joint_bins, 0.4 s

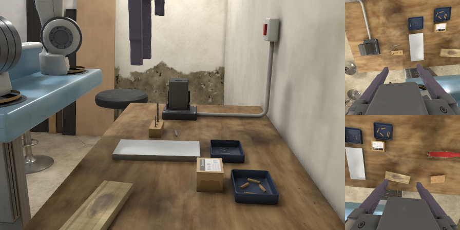R joints 5 -4 120 0 64 -5, 571 -211 315, 0 0 -100, 0 -100 0, 80. L joints 18 -9 109 0 80 -18, 545 271 395, 0 0 -100, 0 -100 0, 80. Torso joints 784. Camera 664 -758 367, -7 96 -27, 100 8 1

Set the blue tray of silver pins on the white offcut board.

128 128 128 128 128 128 255 124 131 130 128 123 141 127 128
